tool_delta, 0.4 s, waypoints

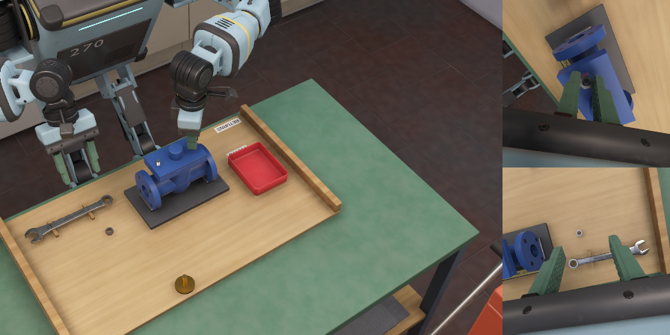R -294 1126 949, 21 92 -32, -83 -1 -55, 55. L -69 1171 1093, 1 100 1, -8 1 -100, 16. Base. Camera 1341, 4 75 66, 100 -5 0

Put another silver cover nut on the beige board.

R500500500 L505485485500500509484
